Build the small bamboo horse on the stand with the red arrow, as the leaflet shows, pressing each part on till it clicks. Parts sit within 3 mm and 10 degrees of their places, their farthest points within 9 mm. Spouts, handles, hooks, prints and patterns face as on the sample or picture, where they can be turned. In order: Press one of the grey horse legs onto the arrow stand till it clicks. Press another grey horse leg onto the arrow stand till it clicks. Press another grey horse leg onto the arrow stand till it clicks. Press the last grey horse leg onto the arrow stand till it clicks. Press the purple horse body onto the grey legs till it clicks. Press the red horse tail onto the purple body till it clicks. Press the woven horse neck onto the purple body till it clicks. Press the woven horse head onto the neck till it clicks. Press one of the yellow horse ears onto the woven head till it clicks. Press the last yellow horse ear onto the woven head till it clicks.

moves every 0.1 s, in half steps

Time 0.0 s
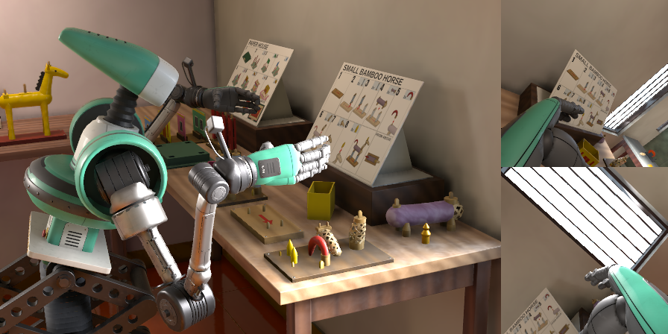C516 R519593603535499594593488465096t515488623i521606624m504606625r487607622l472604602e461675597 L487602754534511406406506467096t515512623i521394624m504394625r487393622l472396602e392663786

hold
R498492499e482496485 L498492499
R494476498501500498500e454480464 L496474499501500498500e501482496
R492456497e435460452 L492454497e503464492
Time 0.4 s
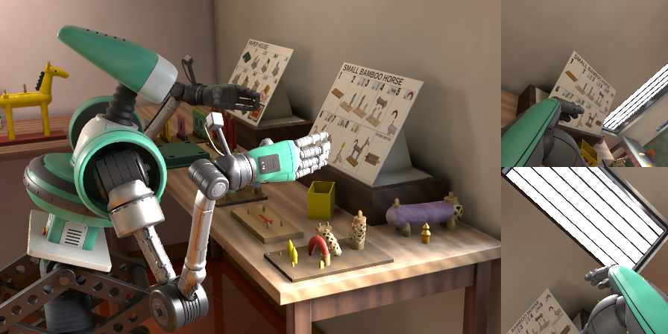C516 R518590603535498594593487465096t515488623i521606624m504606625r487607622l472604602e458674594 L487599754534511406406507467096t515512623i521394624m504394625r487393622l472396602e392662786

R492442497e433442452 L492440499501500498500e501450492
R496440499e439434456 L496440499e498442495
R500448500500500500500e448438468 L500448500e496444494
R502458501e455444479 L504458501e493450491
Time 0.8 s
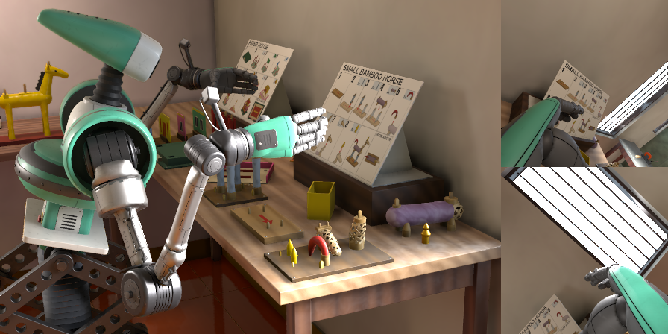C516 R517579603535498594593487466096t515488623i521606624m504606625r487607622l472604602e446661585 L486587754534511406406507467096t515512623i521394624m504394625r487393622l472396602e392651785

R504460501e456444480 L504462501e493452489
R504462501e455442477 L504464501e493452489
R504472501499500502500e451446482 L504474501499500502500e490456486
R504492501e458464487 L504490501e492474486
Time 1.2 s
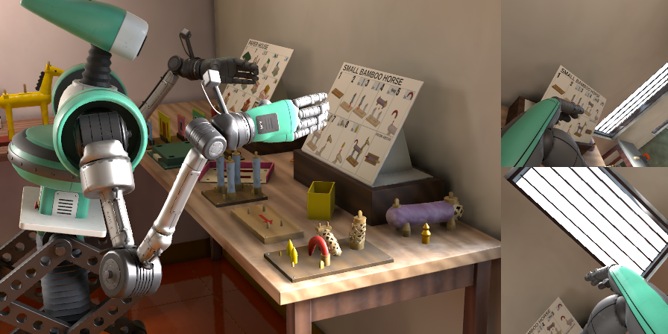C516 R518572603534498594593487466096t515488623i521606624m504606625r487607622l472604602e437650581 L487581754533511406406507467096t515512623i521394624m504394625r487393622l472396602e391641783

Re476484491 L504502501e496492492
Le500502500
hold
R500496500
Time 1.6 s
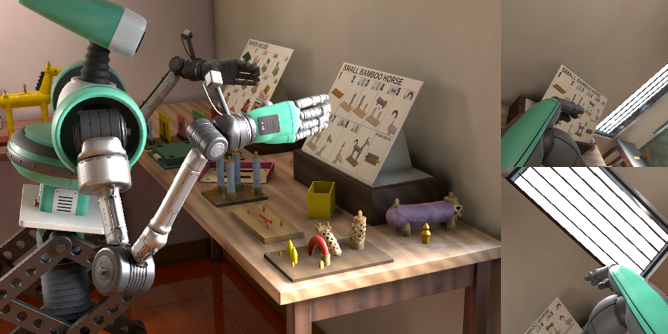C516 R519573603534499594593488466096t515488623i521606624m504606625r487607622l472604602e434648580 L488582755533511406406506467096t515512623i521394624m504394625r487393622l472396602e390640782

R498496499
B499498501
B497493502
B493484505
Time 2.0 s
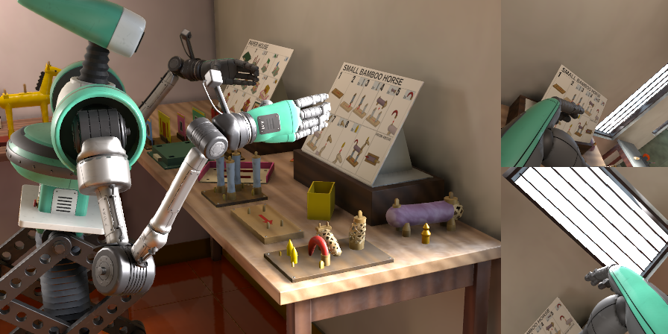C516 R519572603534499594593487466096t515488623i521606624m504606625r487607622l472604602e434648579 L487582754534510406406506467096t515512623i521394624m504394625r487393622l472396602e390640781

B489475509
B485466512
B482459514
B480454516
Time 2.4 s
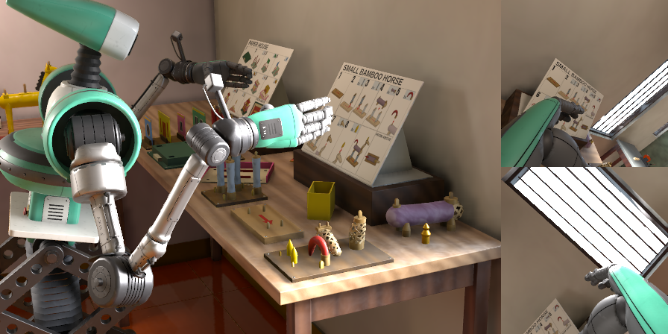C516 R518572592531499595594487469096t515488623i521606624m504606625r487607622l472604602e434648567 L482581742537511408407506464096t515512623i521394624m504394625r487393622l472396602e384640767

B479451517
B478450518
B478450517
B479452517
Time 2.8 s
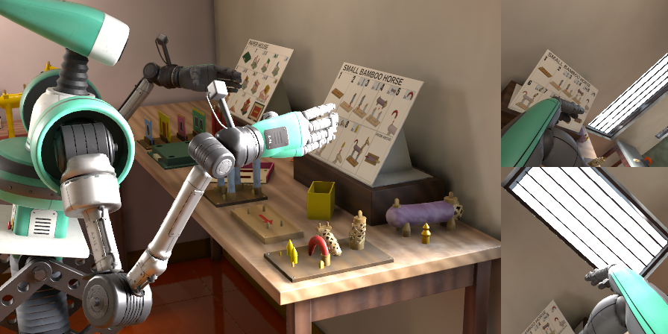C516 R519573576526499596596487474096t515488623i521606624m504606625r487607622l472604602e436648548 L475581724541511410409507459096t515512623i521394624m504394625r487393622l472396602e376640746

B481456515
B484462513
B487470511
B490478508
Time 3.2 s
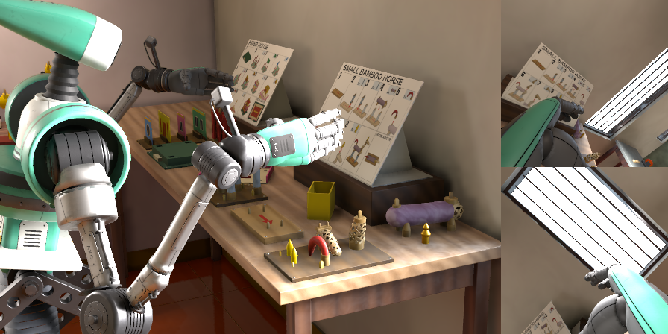C516 R520573565523498597597487477096t515488623i521606624m504606625r487607622l472604602e439648533 L471581711544511411410507456096t515512623i521394624m504394625r487393622l472396602e371640728

B494487505
hold
hold
hold
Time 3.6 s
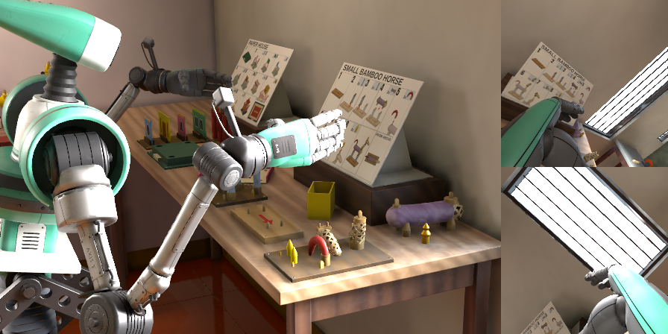C516 R520573564522499597597487478096t515488623i521606624m504606625r487607622l472604602e439648530 L470581710545511411411506456096t515512623i521394624m504394625r487393622l472396602e370640725

hold
hold
hold
hold
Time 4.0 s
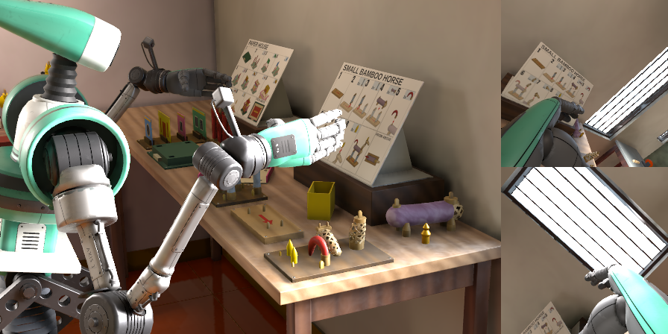C516 R520573564522499597597487478096t515488623i521606624m504606625r487607622l472604602e439648530 L470581710545511411411507456096t515512623i521394624m504394625r487393622l472396602e370640725

hold
hold
Lr500501500
Li501500500m501500500r500518501l500505503
Li502500500r501547490l503533506
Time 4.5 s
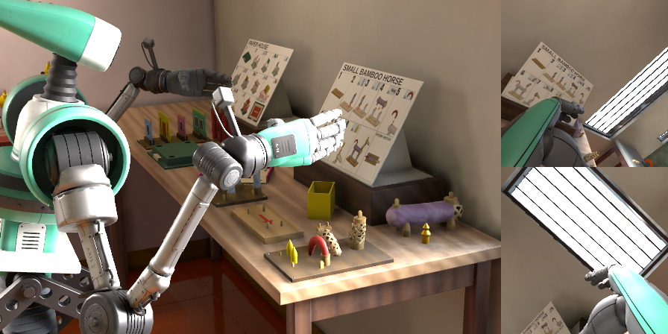C516 R520573564522499597597487478096t515488623i521606624m504606625r487607622l472604602e439648530 L470581710545511411411507456096t515512623i521394624m504394625r487398622l472397603e370640725

Li502500500m502500500r502562461l507560489
Lr502543450l507556460
Lr501517458l502528455
hold
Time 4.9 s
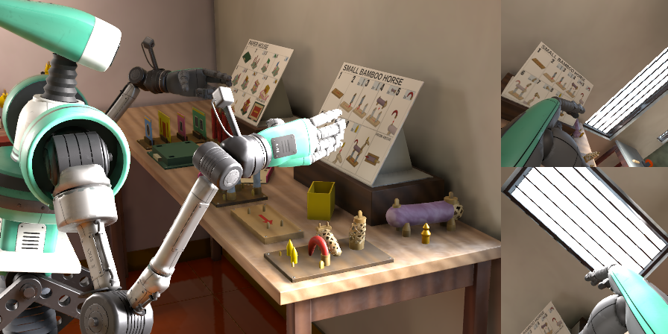C516 R520573564522499597597487478096t515488623i521606624m504606625r487607622l472604602e439648530 L470581710545511411411506456096t515512623i523394624m506394625r490459573l478462571e370640725

Lr501500494l501500492
Lr501500498l501500498
Rr500499500 Ll501500498
Ri501500500m501500500r500482501l500495503 Lr500500499l500499497
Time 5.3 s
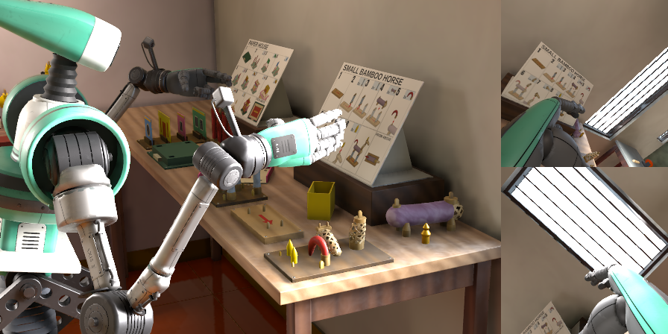C516 R520573564522499597597487478096t515488623i521606624m504606625r487605622l472604602e439648530 L470581710545511411411506456096t515512623i523394624m506394625r490460566l479461562e370640725

Ri502500500r501452490l503467506 Ll500500498
Ri502500500m502500500r502438461l507440489
Rr502457450l507444460
Rr501484462l502472455
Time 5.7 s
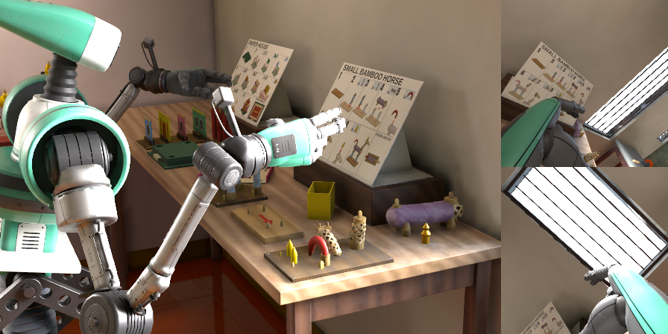C516 R520573564522499597597487478096t515488623i523606624m506606625r489540579l478538579e439648530 L470581710545511411411506456096t515512623i523394624m506394625r490460566l479461560e370640725

Rr501498481
Rl501500492
Rr500500495l501500496
Rr500500498e487492482
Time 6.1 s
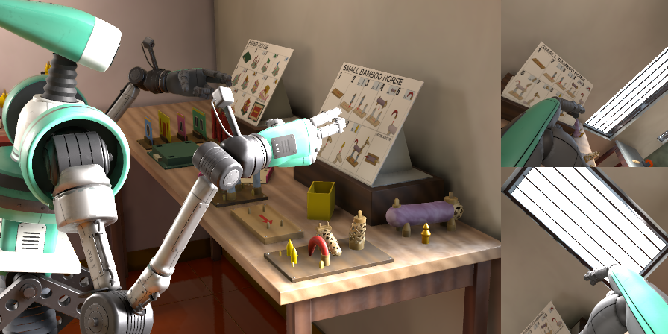C516 R520572564522499597597487478096t515488623i523606624m506606625r490540567l479539561e439648530 L470581710545511411411506456096t515512623i523394624m506394625r490460566l479461560e370640725

Re471482464
Rl500500499e462476452
Re462472454
R499500502498500499500t500503501i500494501m500497500e468472460 L500502500t500497501i500506501m500503500
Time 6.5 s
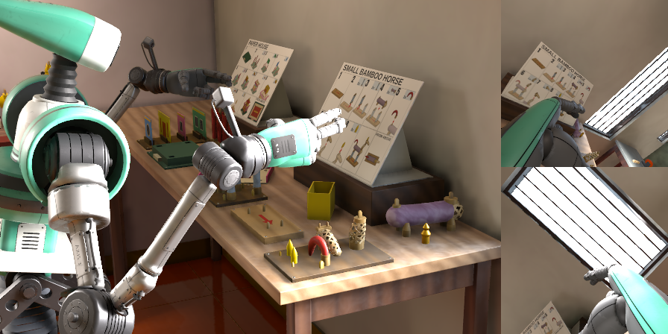C516 R520573564522499597597488478096t515488623i523605624m506606625r490540566l479539560e433644522 L470581710545511411411507456096t515512623i523395624m506394625r490460566l479461560e370640725

R502502505495498496500t500509501i500488501m500491500e482480474 L501504503505496504500t500491501i500512501m500509500
R502510511488496493500t500512501i501486501m500488500 L503512503509492510500t500488501i501514501m500512500
R506518519478492490500t500511500i501488500m500488500 L506522507518486515500t500489500i501512500m500512500
R507520526471488487500t500511500i500489500m500488500 L509530510522484521500t500489500i500511500m500512500
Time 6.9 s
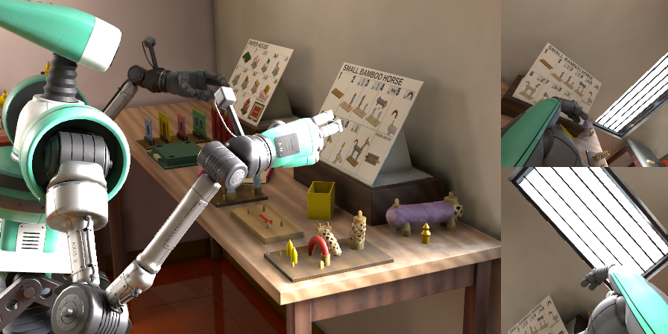C516 R521575567519508598597480483074t515501624i524588626m506592625r490540566l479539560e431641518 L471585711549521416413504450074t515499624i524412626m506408625r490460566l479461560e368638727

R510524531467486486500t500513500i500489500m500488500 L511534510525482524500t500487500i500511500m500512500
R509524533466488483500t500514500i500489500m500488500 L511534510525480524500t500486500i500511500m500512500
R509526533466488483500t500512500i500495500m500488500 L509534510528480523500t500488500i500512500m500512500
R509524533466488483500t500503500i500495500m500495500 L510534508528480523500t500490500i500505500m500512500
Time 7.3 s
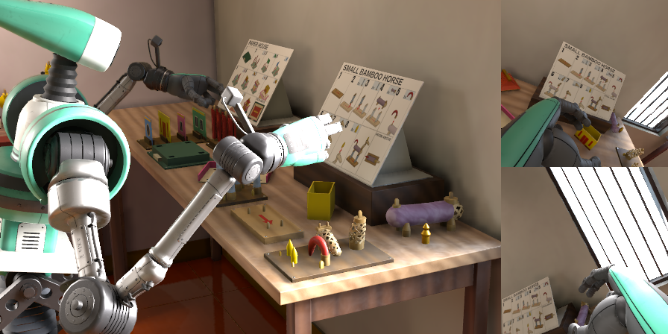C516 R522581573512529595594467498046t515516624i524577626m506577625r490540566l479539560e435638516 L473593714554544429420500440044t515483624i524426626m506423625r490460566l479461560e363630732

R509524533465488485500t500502500m500496500 L512536509527480525500t500492500i500505500m500505500
R509526533463488484500t500499500i500499500m500499500 L512536509525478524500t500498500m500504500
R507526533463488484500t500509499i499496499m500494499r500501499l500500499 L512534509525480524500i500501500m500501500
R506524534466488483500t500502500i500499500m500499500r500501500 L512534507525480524500t500494499i499505499m500505499r500500499l500500499
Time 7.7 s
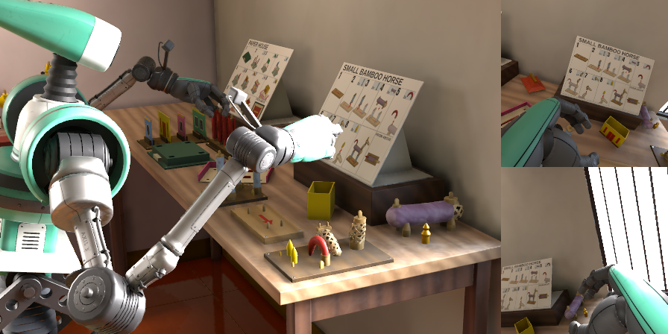C516 R524587580509551586590458515038t515520624i523573625m506573625r490540566l478539559e439632513 L476601716554564446430499429036t515479624i524429626m506429625r490460566l479461560e361619737

R506524534466488483500t500506499i500496499m500497499 L514536507527480525500t500498500i500501500m500501500r499500500
R508526535466486483500t500498500i500501500m500502500l501500500 L514536507527480525500t500494499i500503499m500503499r500500499e513416528
R506526534466486483500 L513536511528480523500t500501500i500498500m500499500r500500501e536456518
R506526534466488483500 L513538511526480522500
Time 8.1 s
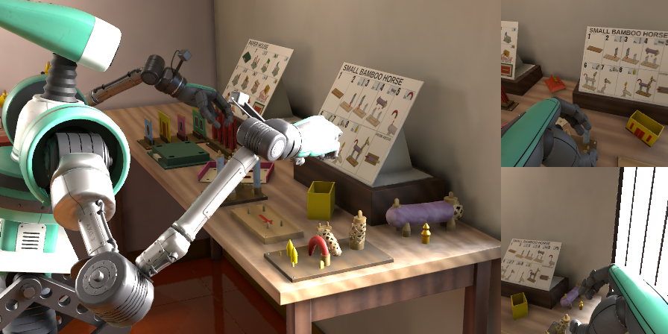C516 R525593586508568572582454534039t515520624i523573625m506574625r490541566l479539559e444625510 L478609719548581467440503420029t515475624i523431625m506431625r490460566l478461559e364604743

R506524536466488483500 L514540507525480524500
R508524537465488485500r500499500 L515540506525480524500
R508526537465488485500 L515538506527480525500
R506526534466488483500 L513538505523482524500
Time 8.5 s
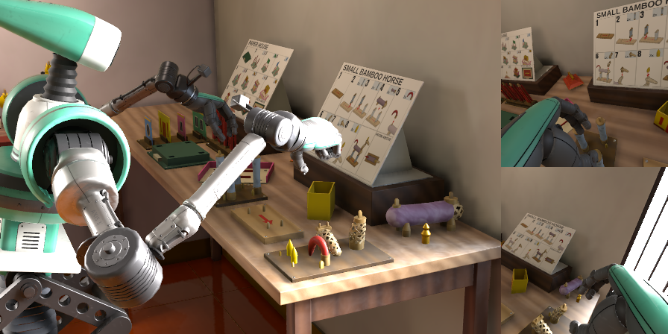C516 R527599593511583554574456552040t515519624i523574625m506575625r490540566l479539559e448615507 L481617722537592488451509413032t515476624i523429625m506430625r490460566l478461559e380611742

R504526536468486484500 L509534503517486517500
R505524534470488484500e529458502 L504526501510492508500
R504520525476492489500e526486510 L500514500
R502512518484496492500e522510515 L500506500502500501500
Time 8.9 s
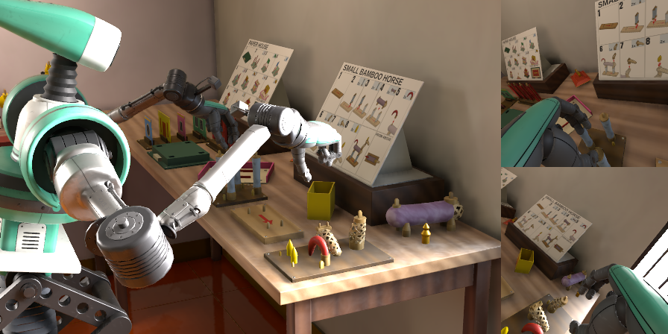C516 R528604598516591539566461565040t515519624i523574625m506575625r490540566l479539559e454607507 L482622722533594496455512412032t515476624i523429625m506430625r490460566l478461559e386614741

R499508521488496493500e518496509
R494502540488490491500e518444498
R493504536488490493500e504396484
R504508501489498494500e483390477
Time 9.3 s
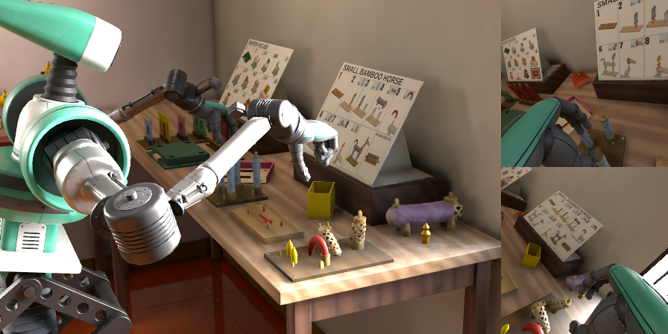C516 R528606604518593531560464572040t515519624i523574625m506575625r490540566l479539559e457597507 L482622722532595496455512412032t515476624i523429625m506430625r490460566l478461559e386614741

R508512484491504497500e484440486
R507512492491502497500e501486498
R502506505495498496500e511502504
Re505502504
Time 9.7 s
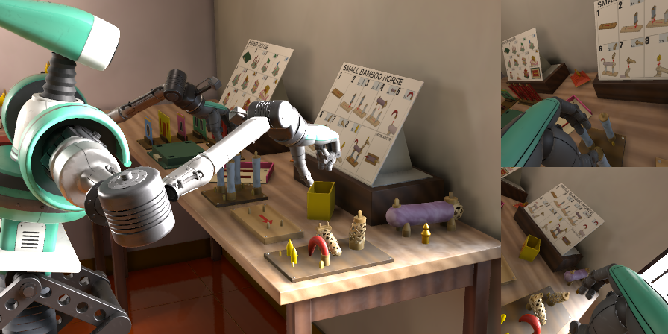C516 R529608602521594526560466573040t515519624i523574625m506575625r490540566l479539559e455590506 L482622722532595496455512412032t515476624i523429625m506430625r490460566l478461559e386613741

R499500502
hold
hold
hold
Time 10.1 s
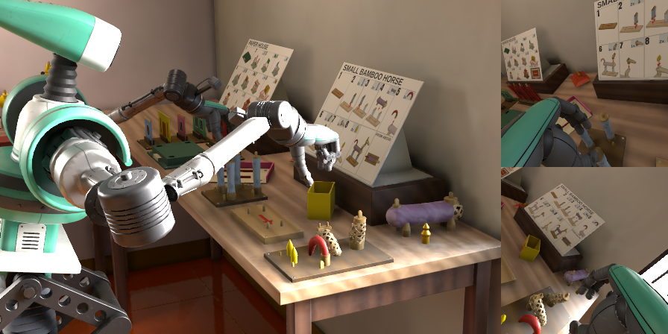C516 R529608602521594527560466573040t515519624i523574625m506575625r490540566l479539559e455590506 L482622722532595496455512412032t515476624i523429625m506430625r490460566l478461559e386614741

L500508500
L501518498
L500534496497500501500
L498546493
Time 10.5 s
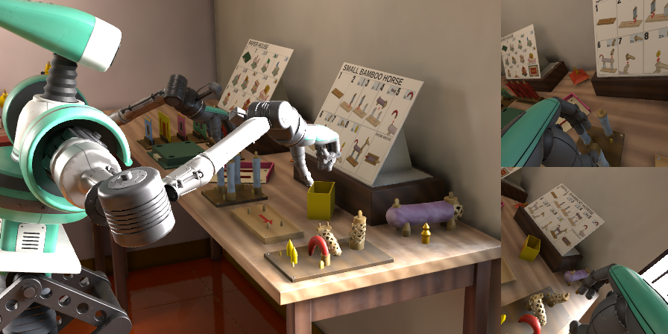C516 R529608602521594527560466573040t515519624i523574625m506575625r490540566l479539559e455590506 L482626722532595495454511412032t515476624i523429625m506430625r490460566l478461559e385615741

L498554495
L499552497t500498500i500502500m500502500
L500542500t500496500i500504500m500504500
L500528500
